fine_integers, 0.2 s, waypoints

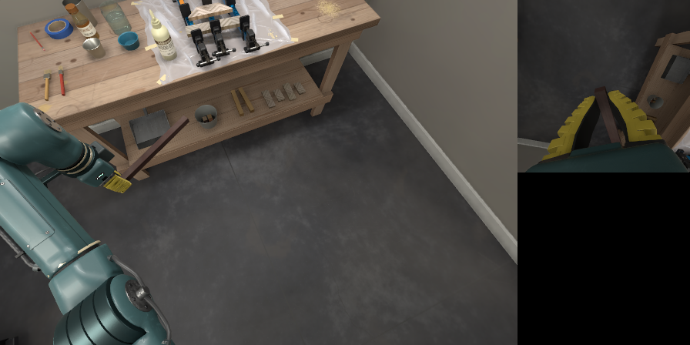R 347 387 220, 0 0 -100, 41 91 0, 13. Base. Camera 255 12 730, 35 8 -93, 22 -98 0
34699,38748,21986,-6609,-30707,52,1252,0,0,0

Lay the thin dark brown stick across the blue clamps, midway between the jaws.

34652,38712,21972,-6734,-30689,13,600,1563,1194,-157
